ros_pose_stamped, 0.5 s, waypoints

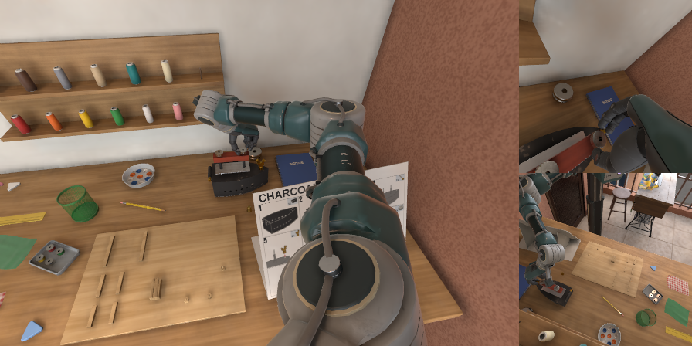R 464 -602 180, -1 0 -100, -32 -95 0, 29, tips 15 25 124, 24 70 125, 7 69 124, -10 43 56, -22 42 51. Base. Head -60 45. Camera 94 -77 704, 36 -61 -71, -86 -51 0
pose: {position: {x: 0.4641, y: -0.6017, z: 0.1802}, orientation: {x: -0.987, y: 0.160, z: 0.005, w: 0.001}}
gripper: {position: 0.0291}
thumb: {thumb_x: 0.0149, thumb_y: 0.0251, thumb_z: 0.1239}
index: {index_x: 0.0242, index_y: 0.0696, index_z: 0.1252}
middle: {middle_x: 0.0068, middle_y: 0.0688, middle_z: 0.1241}
ring: {ring_x: -0.0099, ring_y: 0.0434, ring_z: 0.0557}
little: {little_x: -0.0219, little_y: 0.0421, little_z: 0.0509}
base: {forward: 0.0000, left: 0.0000, turn_left: 0.000}
head: {pan: -1.039, tilt: 0.779}

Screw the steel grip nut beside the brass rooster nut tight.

pose: {position: {x: 0.4631, y: -0.6032, z: 0.1800}, orientation: {x: -0.996, y: -0.091, z: 0.006, w: 0.000}}
gripper: {position: 0.0332}
thumb: {thumb_x: 0.0148, thumb_y: 0.0221, thumb_z: 0.1239}
index: {index_x: 0.0242, index_y: 0.0702, index_z: 0.1252}
middle: {middle_x: 0.0068, middle_y: 0.0708, middle_z: 0.1251}
ring: {ring_x: -0.0098, ring_y: 0.0404, ring_z: 0.0654}
little: {little_x: -0.0208, little_y: 0.0394, little_z: 0.0579}
